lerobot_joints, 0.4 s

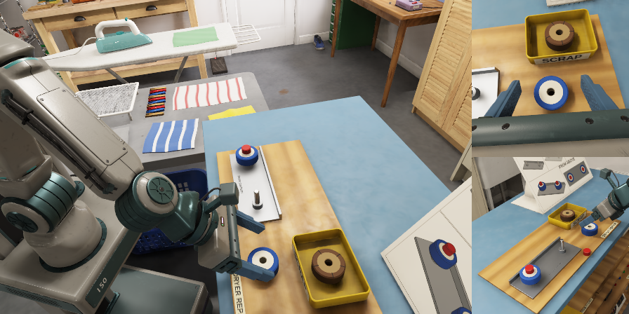R joints -4 8 -16 128 78 24 80, 559 -12 949, 65 25 -72, 35 -94 0, 85. Torso joints 410. Camera 642 -294 1419, -27 71 -65, 96 27 -10
{"j1.pos": -3.9, "j2.pos": 7.8, "j3.pos": -15.6, "j4.pos": 127.6, "j5.pos": 78.0, "j6.pos": 23.9, "j7.pos": 80.0, "grip.pos": 77, "t1.pos": 410.0}

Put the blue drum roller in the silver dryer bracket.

{"j1.pos": -2.5, "j2.pos": 12.1, "j3.pos": -14.2, "j4.pos": 129.8, "j5.pos": 92.9, "j6.pos": 24.0, "j7.pos": 64.5, "grip.pos": 65, "t1.pos": 410.0}
